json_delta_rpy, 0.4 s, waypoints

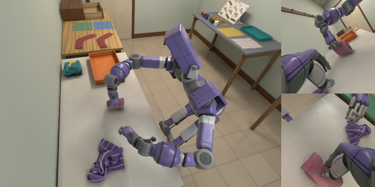R 563 -117 114, 0 -47 -88, 0 88 -47, 3, tips 15 29 126, 21 47 125, 8 47 125, -13 47 122. L 545 152 107, 19 -42 -89, -37 80 -46, 30, tips 15 -24 125, 21 -69 126, 4 -70 125, -12 -69 122. Base. Camera 657 694 1034, -23 -66 -71, -96 28 5

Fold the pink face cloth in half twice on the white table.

{"right": {"position": {"x": 0.1, "y": 28.8, "z": -15.6}, "rotation": {"roll": 0.0, "pitch": -0.1, "yaw": 0.1}, "grip": 0.00, "thumb": {"thumb_x": 4.5, "thumb_y": 41.3, "thumb_z": -18.1}, "index": {"index_x": -2.9, "index_y": -18.9, "index_z": -9.3}, "middle": {"middle_x": -2.9, "middle_y": -9.1, "middle_z": -5.2}, "ring": {"ring_x": 0.0, "ring_y": 0.7, "ring_z": -0.1}}, "left": {"position": {"x": 0.1, "y": 0.1, "z": 0.0}, "thumb": {"thumb_x": -0.1, "thumb_y": -0.1, "thumb_z": 0.0}, "index": {"index_x": 0.0, "index_y": 0.4, "index_z": 0.0}, "middle": {"middle_x": 0.0, "middle_y": -0.1, "middle_z": 0.0}, "ring": {"ring_x": 0.0, "ring_y": -0.1, "ring_z": 0.0}}, "base": {"forward": 0.0, "left": -0.1, "turn_left": 0.0}}
